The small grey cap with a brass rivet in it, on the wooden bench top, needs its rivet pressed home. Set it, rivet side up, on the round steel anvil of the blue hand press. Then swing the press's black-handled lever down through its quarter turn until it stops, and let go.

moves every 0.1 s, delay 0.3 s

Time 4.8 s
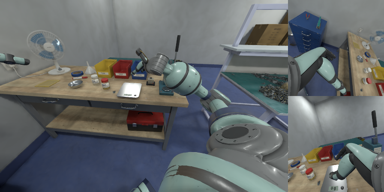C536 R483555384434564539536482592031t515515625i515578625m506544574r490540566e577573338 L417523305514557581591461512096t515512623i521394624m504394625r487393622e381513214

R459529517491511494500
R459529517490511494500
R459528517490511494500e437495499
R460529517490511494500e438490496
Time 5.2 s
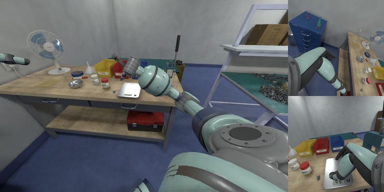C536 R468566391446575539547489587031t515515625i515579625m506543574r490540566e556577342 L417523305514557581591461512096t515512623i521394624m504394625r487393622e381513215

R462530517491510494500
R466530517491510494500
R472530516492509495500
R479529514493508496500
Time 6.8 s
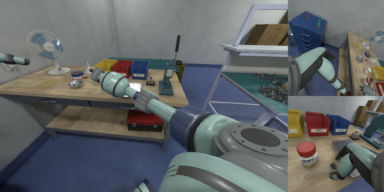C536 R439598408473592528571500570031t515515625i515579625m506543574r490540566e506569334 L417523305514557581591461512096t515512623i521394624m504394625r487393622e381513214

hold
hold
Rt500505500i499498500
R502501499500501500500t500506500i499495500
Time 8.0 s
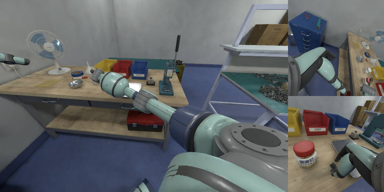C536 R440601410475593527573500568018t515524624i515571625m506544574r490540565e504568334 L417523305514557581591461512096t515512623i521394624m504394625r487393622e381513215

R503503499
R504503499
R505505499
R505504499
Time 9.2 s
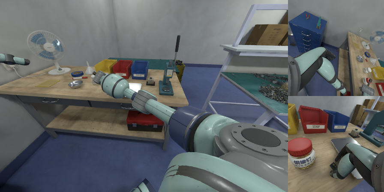C536 R441605412475593527575501566021t515521624i516572625m506543574r490540566e504569333 L417523305514557581591461512096t515512623i521394624m504394625r487393622e381513215

hold
R501498498t500503500i500499500 L501499499
Rt500505500i500497500
R501498498
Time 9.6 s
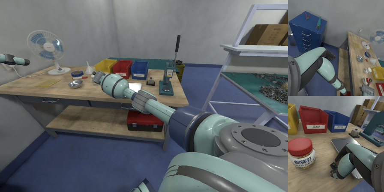C536 R441605412476593527575500566021t515521624i516572625m506543574r490540566e504569333 L417523305514557581591461512096t515512623i521394624m504394625r487393622e381513215

Rt499504500i499497500
Rt499503500i499497500
Rt500503500
Rt500503500i500497500
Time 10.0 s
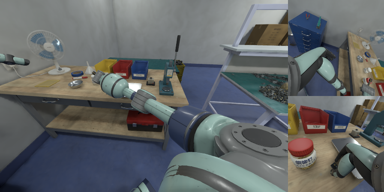C536 R441605412476593527575500566016t515526624i516570625m506543574r490540566e503568333 L417523305514557581591461512096t515512623i521394624m504394625r487393622e381513214

Rt500504500i500496500
hold
Rt500503500i500496500
Rt500503500i500496500
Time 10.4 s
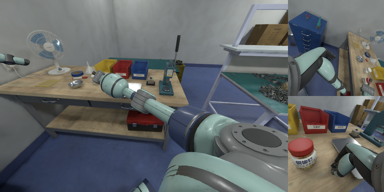C536 R440605412476593527575500566010t515530624i515566625m506543574r490540566e503568333 L417523305514557581591461512096t515512623i521394624m504394625r487393622e381513214

Rt500503500i500496500
Rt500504500i500496500
Rt500504500i501496500
Rt500504500i501496500
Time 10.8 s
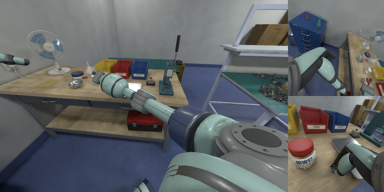C536 R440605412476593527575500566005t515533624i515562625m506543574r490540566e503568333 L417523305514557581591461512096t515512623i521394624m504394625r487393622e381513214

Rt500504500i501496500
Rt500504500i500497500
Rt500501500i500499500
Rt500505498i500495498m500500498r500500498
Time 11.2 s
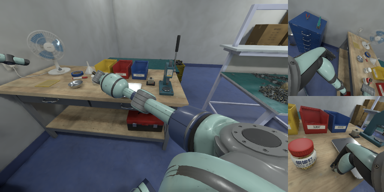C536 R440605412476593527575500566000t515537624i516558626m506543574r490540566e503568333 L417523305514557581591461512096t515512623i521394624m504394625r487393622e381513214

Rt500506497i501493497m500500497r500500497
Rt500507497i501492497m500500497
R503497496t500505498i501493498m500500497r500500497
R503493496t500504499i501495499m500500497r500500497
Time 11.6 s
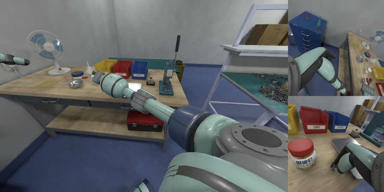C536 R440605412476593527575500566000t515539624i516557625m506544573r490540565e503568333 L417523305514557581591461512096t515512623i521394624m504394625r487393622e381513214

R503488497m500500497
R504482497r500501498
R509478496
R516475494
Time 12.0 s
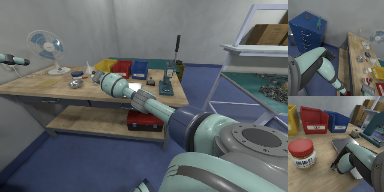C536 R441604412476593527575500566000t515539624i516557625m506544570r490540561e503568333 L417523305514557581591461512096t515512623i521394624m504394625r487393622e381513214

R526478493501499501500
R535482491501498501500
R543487489501496502500
R548489486502494503500t500505499i500494498m500500499e550519509
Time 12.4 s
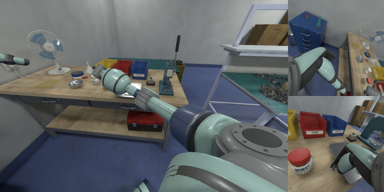C536 R445594411475593528575500566000t515539624i516556626m506544568r490541560e507567335 L417523305514557581591461512096t515512623i521394624m504394625r487393622e381513214

R551493485503493503500t501506499i501494498r500500499e556518506
R553496485503492503500t500507498i501493498m500500498e557516502
R554498485502492504500m500501498r500501498e558514497
R554500485502492504500m500501498e559510493
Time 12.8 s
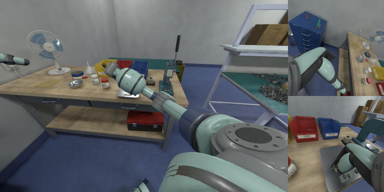C536 R463589406470591529570500572000t515539624i516556626m506544568r490541560e527575340 L417523305514557581591461512096t515512623i521394624m504394625r487393622e381513214

R554500486502493504500i501492497m500500498e560505490
R554501487503493503500r500500499
R555501488503492503500
R555502489502492503500
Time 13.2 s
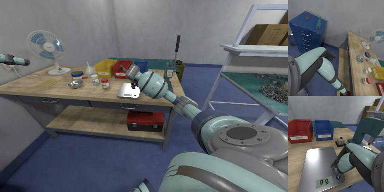C536 R484589400462588528561501579000t515539624i516557626m506545566r490542558e555582339 L417523305514557581591461512096t515512623i521394624m504394625r487393622e381513214

R548502491502494503500
R538502494502495502500e542476483
R534502495502496502500e538463485
R536501495501498501500e537427488
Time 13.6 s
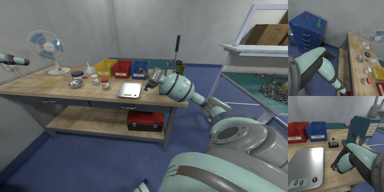C536 R507590396455585527552500586000t515539624i516557626m506544565r490542557e586578331 L417523305514557581591461512096t515512623i521394624m504394625r487393622e381513214

R530500496501498500500t500506498i501493498e524410492 Le499505503
R523499496501497500500t500505498i501494498r500500501e506425496 Le499505503
R518499496501496501500t500504499i501495499m500500501e498452496
R518495497i501496499m500500502r500500502e500471494
